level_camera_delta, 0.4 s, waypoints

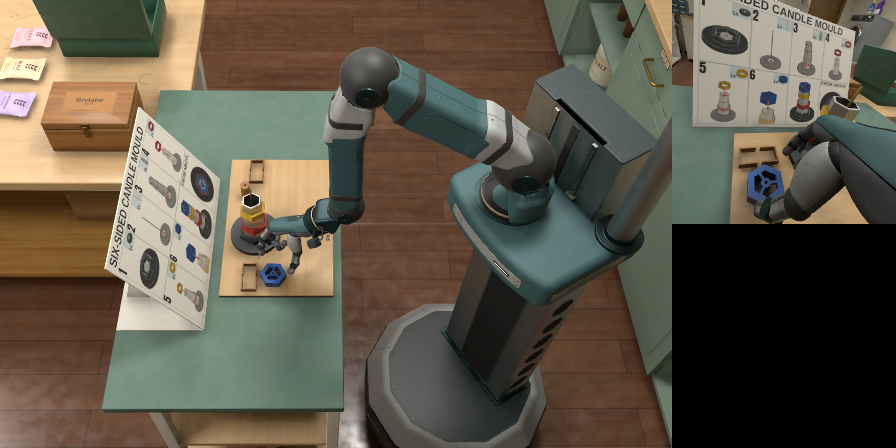R -110 1346 834, -25 90 -36, -82 0 57, 44, tips 15 6 124, 15 87 125, 6 44 74. Base. Camera 1418, 1 82 57, 100 -2 0

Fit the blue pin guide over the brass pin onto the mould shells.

R497506496500499500501t500500500i500500500m500499499 B500500500
